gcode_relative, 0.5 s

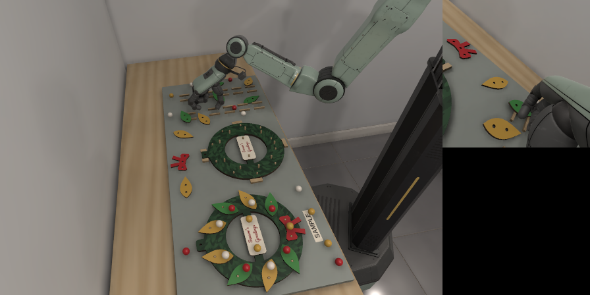R 653 65 921, 2 1 -100, 85 53 2, 36, tips 21 15 143, 22 88 131, 8 53 90, -14 48 80. Base. Camera 310 901 1636, 23 -65 -72, -95 -30 -3

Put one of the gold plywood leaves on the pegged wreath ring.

G91 G1 X0.0 Y0.0 Z0.0 A0.0 B0.0 C0.0 S26.2
M100 (thumb) 1.2 6.5 -7.4
M100 (index) -0.3 -2.8 0.2
M100 (middle) 0.8 0.5 0.0
M100 (ring) 0.0 0.0 -0.9
